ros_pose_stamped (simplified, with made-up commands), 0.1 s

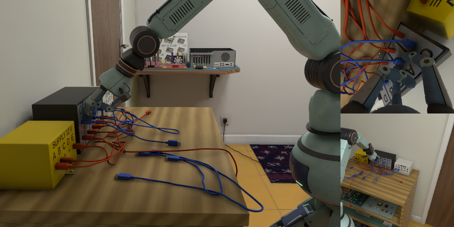R 641 45 912, 58 0 -81, 81 -3 58, 33, tips 0 28 100, 21 9 147, -21 9 147. Base. Camera 405 944 1160, 2 -96 -26, -100 -2 -1
pose: {position: {x: 0.6405, y: 0.0445, z: 0.9117}, orientation: {x: 0.683, y: 0.663, z: 0.219, w: 0.214}}
gripper: {position: 0.0328}
thumb: {thumb_x: 0.0000, thumb_y: 0.0282, thumb_z: 0.1005}
index: {index_x: 0.0206, index_y: 0.0090, index_z: 0.1469}
middle: {middle_x: -0.0207, middle_y: 0.0090, middle_z: 0.1470}
base: {forward: 0.0000, left: 0.0000, turn_left: 0.000}

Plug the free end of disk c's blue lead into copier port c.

gripper: {position: 0.0309}
thumb: {thumb_x: 0.0000, thumb_y: 0.0282, thumb_z: 0.1025}
index: {index_x: 0.0180, index_y: 0.0107, index_z: 0.1469}
middle: {middle_x: -0.0181, middle_y: 0.0101, middle_z: 0.1471}
base: {forward: -0.0001, left: 0.0000, turn_left: 0.000}
